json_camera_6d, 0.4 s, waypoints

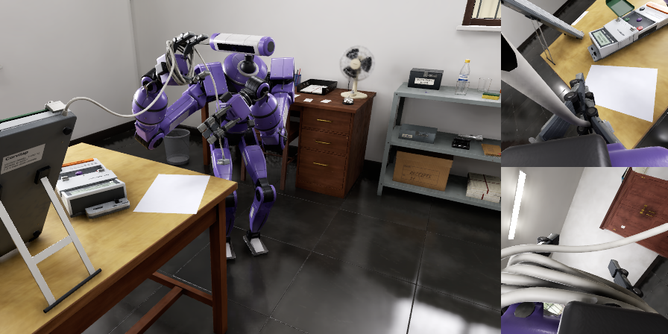R -148 -336 1084, 74 -16 -66, 22 98 2, 102. L -147 -114 1231, -69 68 -25, -45 -14 88, 0. Camera 1376, 1 -92 -40
{"right": {"position": [-0.148, -0.336, 1.084], "rotation": [-0.638, 0.158, -0.753, 0.221, 0.975, 0.017], "gripper": 0.102}, "left": {"position": [-0.147, -0.114, 1.231], "rotation": [-0.564, -0.720, -0.405, -0.453, -0.140, 0.881], "gripper": 0.000}}

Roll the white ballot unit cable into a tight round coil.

{"right": {"position": [-0.150, -0.337, 1.095], "rotation": [-0.588, 0.178, -0.789, 0.218, 0.974, 0.057], "gripper": 0.104}, "left": {"position": [-0.146, -0.120, 1.241], "rotation": [-0.465, -0.800, -0.379, -0.331, -0.240, 0.913], "gripper": 0.040}}
